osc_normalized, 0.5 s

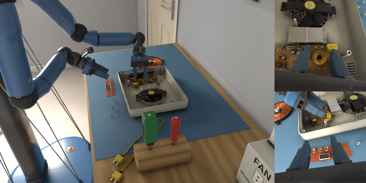R 389 9 87, 82 -6 -57, -8 -100 0, 46. L 565 -22 43, -14 -68 -72, -98 20 0, 45. Base. Camera 322 -1040 690, 18 80 -57, 97 -24 -3

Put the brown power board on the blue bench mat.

[-0.001, -0.001, 0.036, 0.000, 0.000, 0.000, 0.01, -0.003, 0.001, -0.018, 0.000, 0.000, 0.000, 0.90, 0.000, 0.000, 0.000]
